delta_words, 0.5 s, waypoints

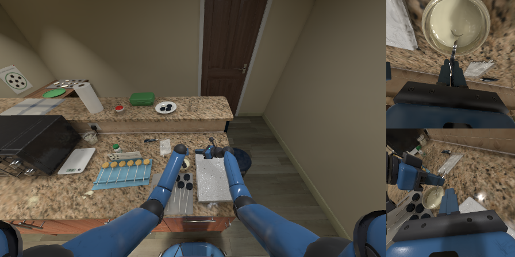R 28 745 544, -81 46 37, 51 22 83, 0. L -83 781 552, -5 86 51, -99 0 -10, 10. Base. Camera 1775, 0 69 72, 100 0 0

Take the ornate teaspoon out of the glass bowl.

R right 0 L left 1 up 53 away 5 tipaway 0 close 2 B500500500
